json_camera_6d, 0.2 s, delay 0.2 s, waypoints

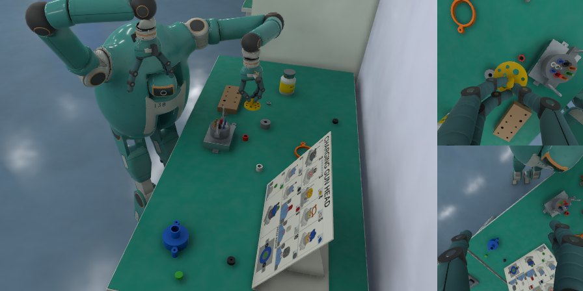R -216 -209 1288, -3 77 64, 74 -41 53, 126, tips 0 -75 146, 12 74 147, -12 74 147. L 132 -191 1624, 6 79 61, -97 20 -16, 0, tips 0 10 145, 12 -11 147, -12 -3 144. Base. Camera 1067, 3 -77 -64
{"right": {"position": [-0.216, -0.209, 1.288], "rotation": [-0.669, -0.489, 0.560, 0.743, -0.411, 0.529], "gripper": 0.126, "thumb": [0.000, -0.075, 0.146], "index": [0.012, 0.074, 0.147], "middle": [-0.012, 0.074, 0.147]}, "left": {"position": [0.132, -0.191, 1.624], "rotation": [0.247, 0.581, -0.776, -0.967, 0.196, -0.162], "gripper": 0.000, "thumb": [0.000, 0.010, 0.145], "index": [0.012, -0.011, 0.147], "middle": [-0.012, -0.003, 0.144]}, "base": [0.000, 0.000, 0.000]}

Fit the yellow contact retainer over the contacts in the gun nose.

{"right": {"position": [-0.216, -0.209, 1.288], "rotation": [-0.668, -0.492, 0.558, 0.744, -0.411, 0.527], "gripper": 0.126, "thumb": [0.000, -0.075, 0.146], "index": [0.012, 0.074, 0.147], "middle": [-0.012, 0.074, 0.147]}, "left": {"position": [0.081, -0.185, 1.605], "rotation": [0.239, 0.585, -0.775, -0.969, 0.188, -0.157], "gripper": 0.000, "thumb": [0.000, 0.004, 0.143], "index": [0.012, -0.003, 0.144], "middle": [-0.012, -0.003, 0.144]}, "base": [0.000, 0.000, 0.000]}
